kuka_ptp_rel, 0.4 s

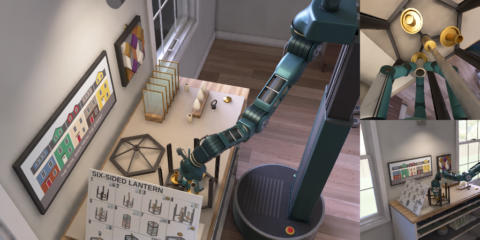R joints -63 50 60 -26 -81 -140, 391 505 944, -1 -2 -100, -94 -35 1, 19, tips 0 -17 152, 15 9 152, -15 9 152. Torso joints 672. Base. Camera 174 1265 2116, 23 -66 -71, -95 -30 -3

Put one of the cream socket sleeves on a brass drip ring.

PTP_REL {A1 -0.02, A2 -0.48, A3 -2.00, A4 -0.21, A5 2.20, A6 1.14}
GRIP(3.9)
